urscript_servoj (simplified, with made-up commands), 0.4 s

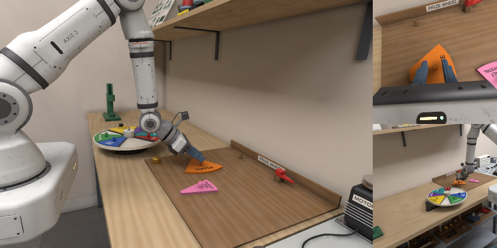R joints -27 42 130 -145 46 -5, 577 162 52, 79 -6 -62, -8 -100 -1, 30. Torso joints 511. Camera 315 -546 374, 27 93 -26, 96 -27 3
servoj([-0.4754, 0.7399, 2.2714, -2.5243, 0.7999, -0.0885])
rq_move(185)
set_torso([0.511])

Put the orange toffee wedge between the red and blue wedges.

servoj([-0.4636, 0.7930, 2.2361, -2.5486, 0.8149, -0.0721])
